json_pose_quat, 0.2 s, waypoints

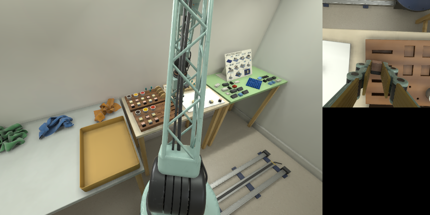R 216 -613 93, -1 -2 -100, 72 69 -2, 24. Base. Camera 15 134 738, 31 -68 -67, -91 -41 0
{"arm": {"position": [0.216, -0.613, 0.093], "rotation": [0.001, -0.392, -0.920, 0.011], "gripper": 0.024}, "base": [0.000, 0.000, 0.000]}

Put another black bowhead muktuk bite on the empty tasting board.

{"arm": {"position": [0.298, -0.537, 0.090], "rotation": [0.000, -0.366, -0.931, 0.000]}}
